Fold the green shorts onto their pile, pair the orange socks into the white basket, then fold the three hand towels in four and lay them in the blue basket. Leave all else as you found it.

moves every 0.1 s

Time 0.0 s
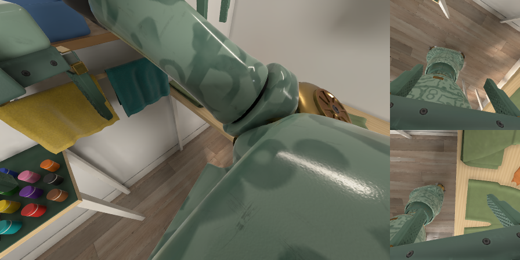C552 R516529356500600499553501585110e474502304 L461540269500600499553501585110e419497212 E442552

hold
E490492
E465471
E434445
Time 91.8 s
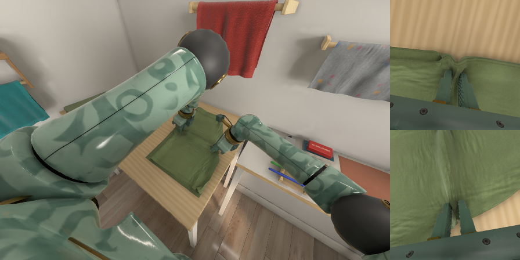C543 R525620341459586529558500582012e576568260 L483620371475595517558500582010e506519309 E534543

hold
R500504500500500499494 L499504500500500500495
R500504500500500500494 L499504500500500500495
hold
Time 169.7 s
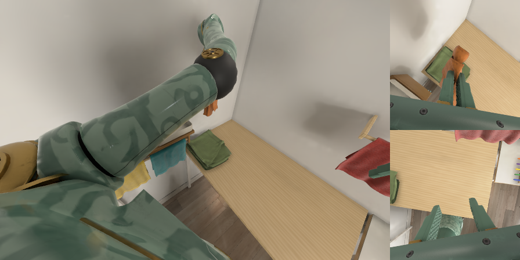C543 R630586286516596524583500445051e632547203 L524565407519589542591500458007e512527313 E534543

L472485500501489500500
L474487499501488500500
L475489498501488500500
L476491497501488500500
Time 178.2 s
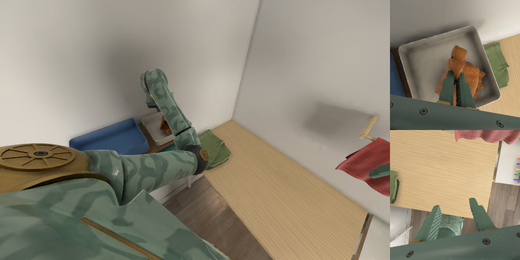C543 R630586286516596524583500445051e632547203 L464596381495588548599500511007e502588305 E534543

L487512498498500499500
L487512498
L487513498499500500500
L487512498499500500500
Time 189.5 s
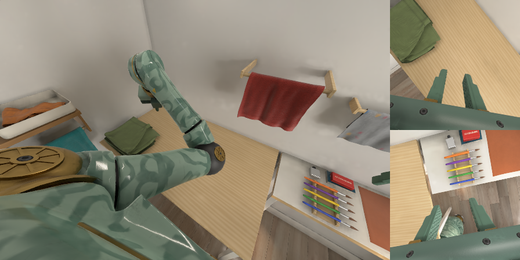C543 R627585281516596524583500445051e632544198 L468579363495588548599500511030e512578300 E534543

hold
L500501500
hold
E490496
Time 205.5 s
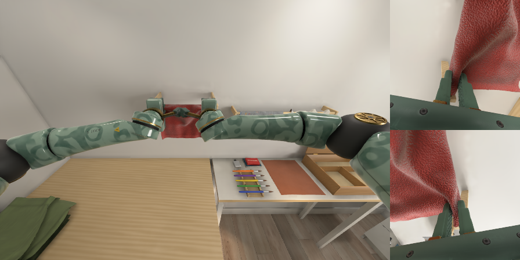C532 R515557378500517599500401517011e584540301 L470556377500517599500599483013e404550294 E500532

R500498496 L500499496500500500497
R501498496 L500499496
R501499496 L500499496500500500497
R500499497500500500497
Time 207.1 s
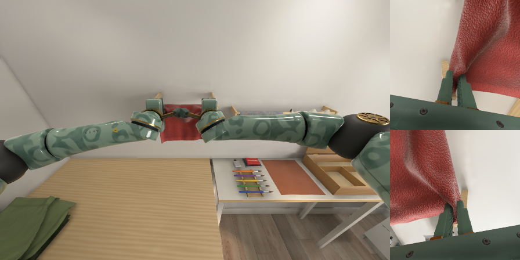C532 R516556376499517598500402517009e584540301 L470556376500517599500599483010e404551294 E500532

R500498496500500500495 L500498496499500500495
R500497493499500500495e501493499 L500496492498500500495
R500495488497500500500e503492498 L500495487497500500500e498493499
R501494485496500500500e504494498 L500494484497500500500e496492498
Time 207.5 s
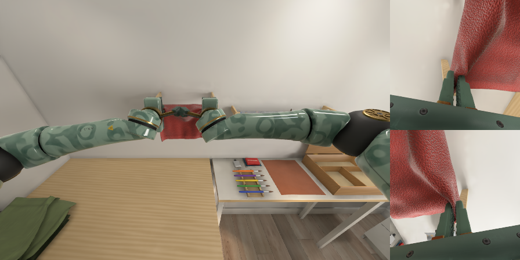C532 R516555372499520598500402520006e585538301 L470554372500520598500598480006e403549293 E500532

R501494481496500500500 L500493480496500500500
R500493478495500500500 L500494478495500500500
R500495476494500499500 L500494476494500500500
R500497474494501500500 L500496475494500500500
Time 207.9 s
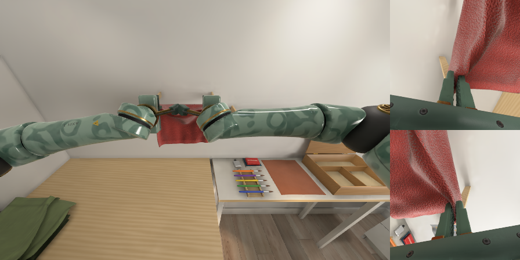C532 R516552363499528596499404528006e587535300 L470552362500528596500596472006e401546292 E500532

R500499473494501500500 L501499474493500500500
R501501473493502500500e499490498 L501501474492501500500e499497498
R501504472492503500500e498488498 L501504474492502500500e496491496
R501507470491503501500 L501507473492502500500
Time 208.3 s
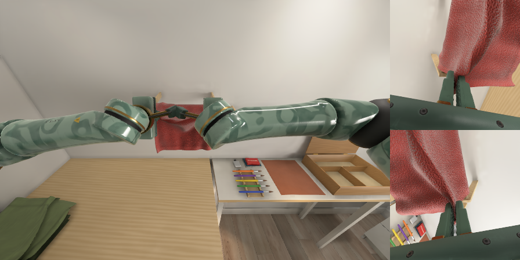C532 R516553351501538592501407538006e587531299 L470553351502538592499593462006e399543291 E500532

R501509470491503501500 L501509472491503500500
R501510470491503500500 L502509473491503500500
R501512471491503500500 L502511475492502501500
R501514473491503500500 L502513478492503501500
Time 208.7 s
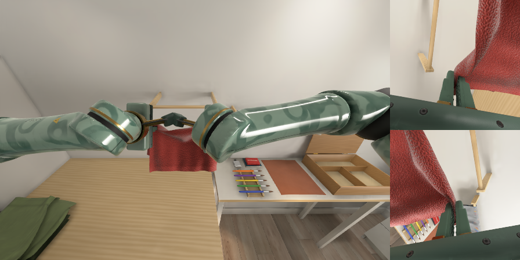C532 R516558338505550587503413549005e585526298 L471558339505549587496587451006e397541289 E500532

R501515476491504500500 L502514483491503500500
R501515480492504501500 L502514488491503500500
R501516483493504501500 L502515493493503501500
R501516486494504501500 L502516496494504501500
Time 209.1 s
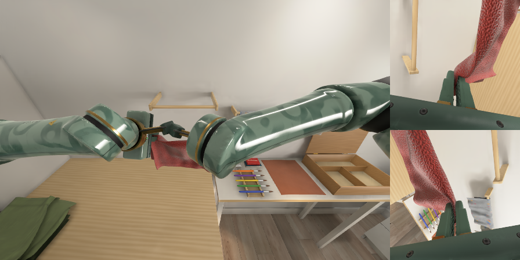C532 R517565329509559581507419558005e582522298 L472564334509559580493581441006e396541288 E500532

R501518488494504501500 L501518498494504501500
R501521488494505501500 L501520499495505501500
R501523488495505501500 L502523498496505501500
R500524489495505501500 L501525498496505501500
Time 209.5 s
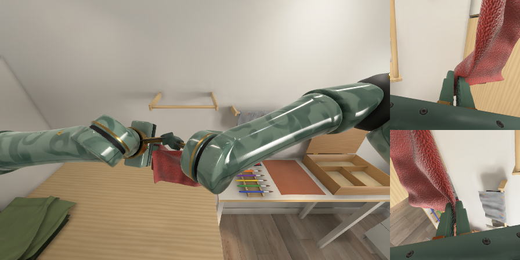C532 R517574324513565575512424564005e578521298 L472574334513565575488576436006e394547287 E500532

R500527490495504501500 L501527498495505501500
R500529491495504501500e491514506 L502529499495504501500
R500529492495504501500e491516506 L502529499496504501500
R501527494496504501500e492515505 L502528498496504501500
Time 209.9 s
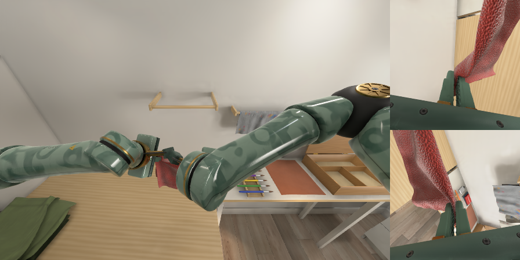C532 R517585321517570570517428568005e574526301 L473585333516569570483572433006e393554286 E500532

R500523496497504501500e495514505 L501524498496504500500
R500520497497503501500 L501520498497503500500
R500515498498502501500 L501515499498502500500
R500511499498501500500 L501511499499502501500
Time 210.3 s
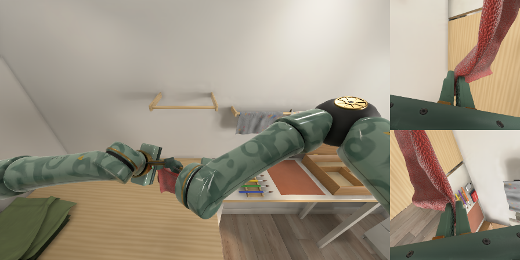C532 R517595320520573566521431570005e572532303 L473595333520573566479569430006e392559284 E500532

R500506499 L500506499499501501500
hold
hold
hold
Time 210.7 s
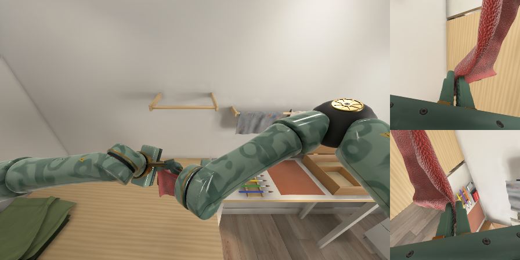C532 R517596320520573565520432570005e572533303 L473596333520573565479568430006e392560284 E500532

hold
hold
hold
hold
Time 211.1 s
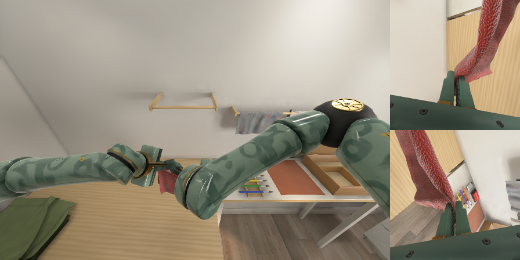C532 R517596320520573565520432570005e572533303 L473596333519573565479568430006e392560284 E500532

hold
hold
hold
hold
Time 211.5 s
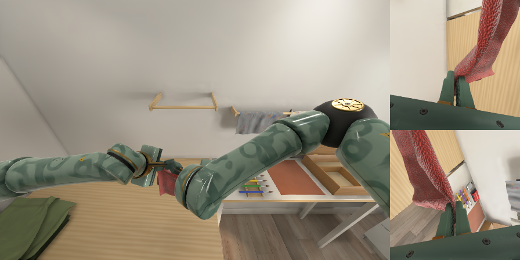C532 R517596320520573565520432570005e572533303 L473596333519573565479568430006e392560284 E500532

hold
hold
hold
hold
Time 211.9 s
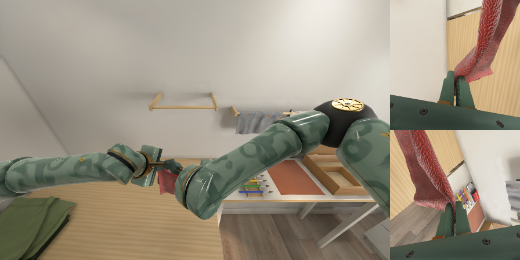C532 R517596320520573565520432570005e572533303 L473596333519573565479568430006e392560284 E500532

hold
hold
hold
hold
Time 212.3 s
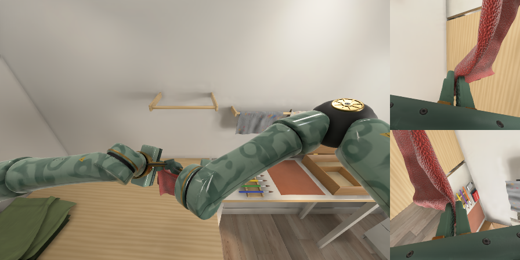C532 R517596320520573565520432570005e572533303 L473596333519573565479568430006e392560284 E500532

R504501500500502501500 L505501502500501500500
R509502501500503501500 L511502504500503500500
R514504502500504500500 L517504507500504500500
R519505502499506500500 L523505509499506500500
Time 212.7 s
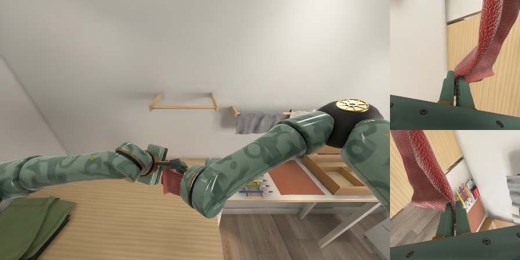C532 R521598321523573564524432569005e574533302 L479597336522573564476568431006e395561286 E500532

R523507501499507501500 L528507511499507500500
R527508502499508501500 L533508513499508500500
R530509502499509500500 L537509515499509501500
R532510502499510500500 L539510516500510501500
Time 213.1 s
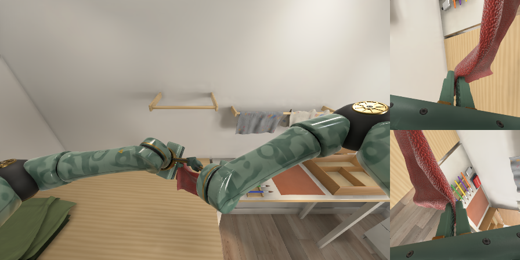C532 R532601321529574560532433567005e582534301 L491601341528575560468566433005e405563293 E500532

R532510502499511501500 L539510516500511500500
R532510502499510501500e524510494 L539510516499511500500e515504507
R532510503499510500500e525511493 L540510516499510500500e532505512
R532510503499510500500 L540509516500510501500
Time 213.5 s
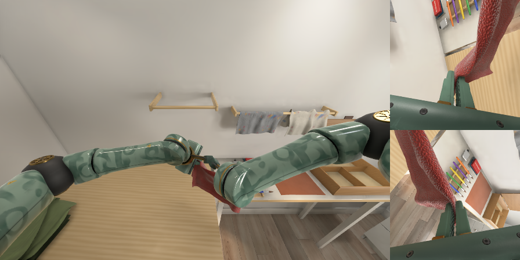C532 R546606323537575554542434562005e592537299 L508605348537576554457565438005e419566298 E500532

R531509502500510501500 L538509515500510501500
R527508501500509501500 L534507514500509500500
R523507501499507500500 L528507511500507500500
R519505501500506500500 L523505510500506500500
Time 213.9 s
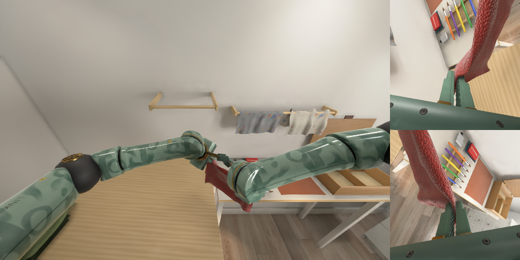C532 R558609323543576548551435557005e600539295 L523609354543576548449565443005e432567301 E500532

R514504501500505500500 L518504507500505500500
R510503500500504500500 L512503505500503500500
R505501500 L506501502
L502499500500501500500
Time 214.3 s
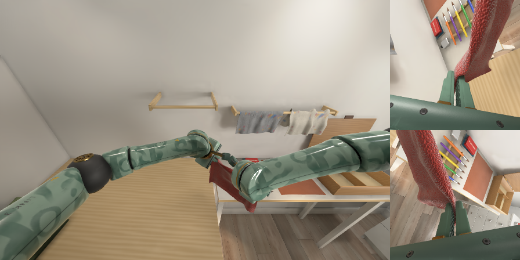C532 R563611324546576546554435554005e603540293 L529610357545577546446564446005e438567302 E500532

R500500499
hold
hold
R500499500
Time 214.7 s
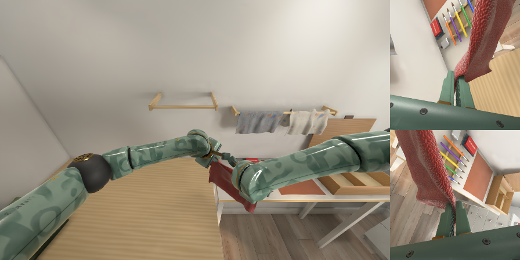C532 R563611324546576546554435554005e603540293 L529610357545577545446564446005e439567302 E500532

hold
B500501502
B500504510
B499509523
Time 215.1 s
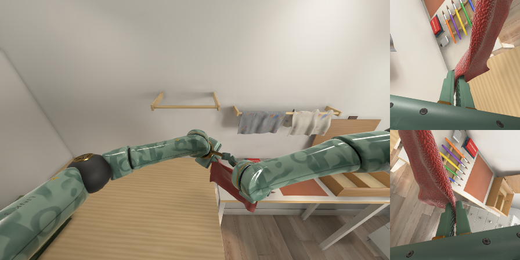C532 R562611324545576546554435554005e604540292 L529610357545577546446564446005e439567302 E500532

B498514537
B497519550
B496524560
B495526567
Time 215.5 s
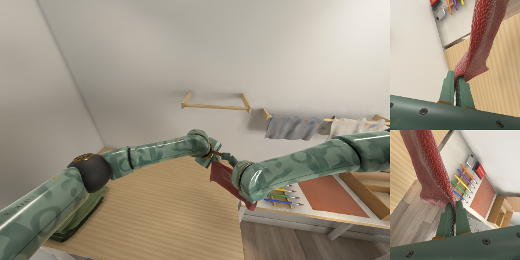C532 R563611324546576546554435554005e607540291 L529610357545577545446564446005e442567303 E500532

B495527571
B495528573
B495528571
B496525565
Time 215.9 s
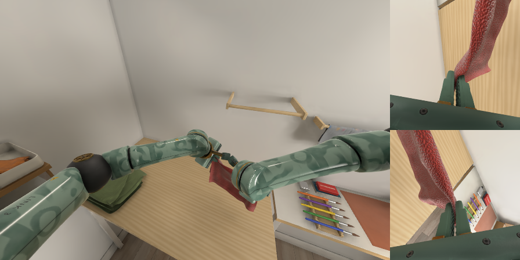C532 R563611324546576546554435554005e607540291 L529610357546577545446564446005e442567303 E500532

B497522557
B497518547
B498513534
B499508520
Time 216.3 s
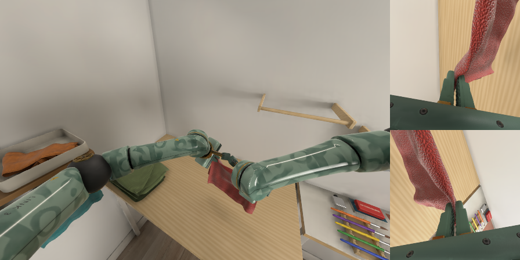C532 R563611324546576546554435554005e605540293 L529610357546576545446564446005e440567302 E500532

hold
hold
hold
hold
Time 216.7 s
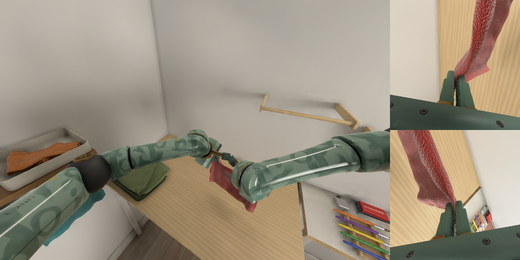C532 R562611324546576546554435554005e603540293 L529610357545577545446564446005e438567302 E500532

hold
hold
hold
hold
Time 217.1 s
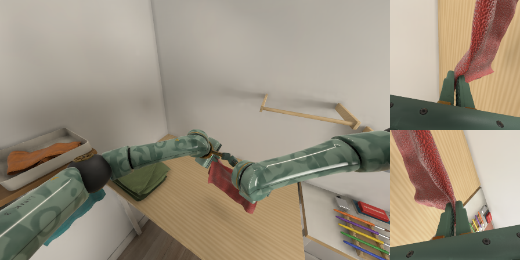C532 R563611324546576546554435554005e603540293 L529610357545577545446564446005e438567302 E500532

hold
E499501
E489516
E473543
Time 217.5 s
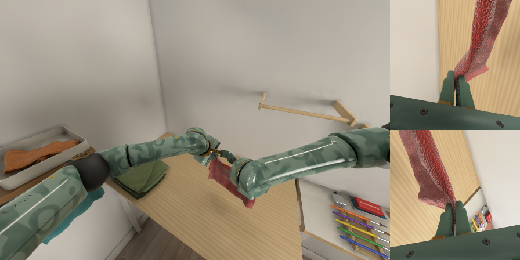C534 R560610325545576547553435555005e602539296 L526609358544577546447564445005e437566300 E499533

E456570
E448583
E455572
E471546
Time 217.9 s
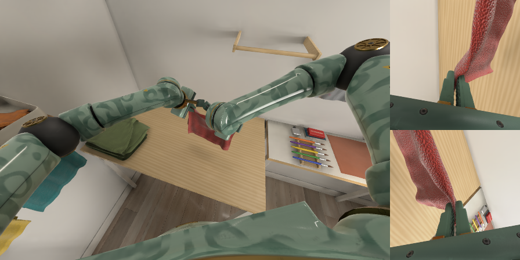C552 R540602337535576555541435564005e586532316 L500602362534577554459564435005e423559289 E487552

hold
hold
hold
hold
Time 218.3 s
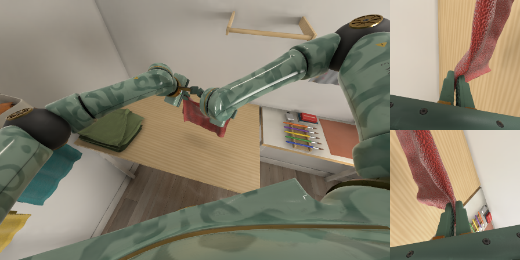C555 R536601339533576556539435566005e583530319 L496601363533577555461564434005e422558287 E486554

hold
hold
hold
hold
